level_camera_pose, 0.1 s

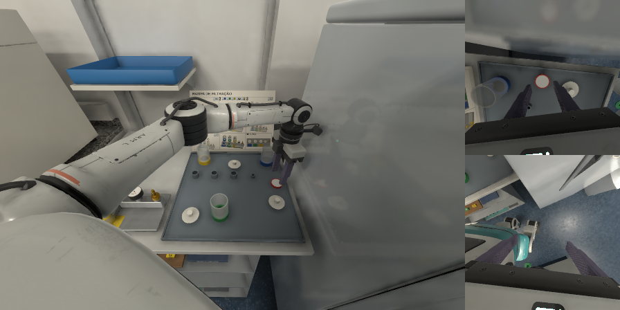R 255 192 -135, 0 100 0, 85 0 -52, 128. L 179 446 412, -1 100 -1, 23 0 -97, 58. Base. Head 31 40. Camera 1371, 0 64 77, 100 0 0
R564548216500600500585500448128 L545612353499600499523500403058 B500500500 E500500

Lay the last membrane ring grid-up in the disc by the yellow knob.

L545614353500600500523500403058
